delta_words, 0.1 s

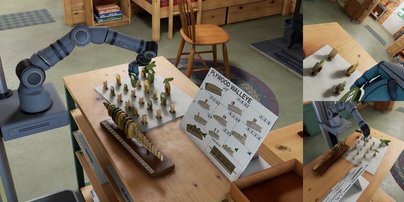R -88 943 1700, -9 99 -6, -53 0 85, 26, tips 13 13 105, 12 65 105, 5 38 53. Base. Camera 1059, 0 53 85, 100 0 0

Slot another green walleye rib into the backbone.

R right 1 up 52 near 31 cw 11 tipleft 1 close 15t502521496i502480496m500501499
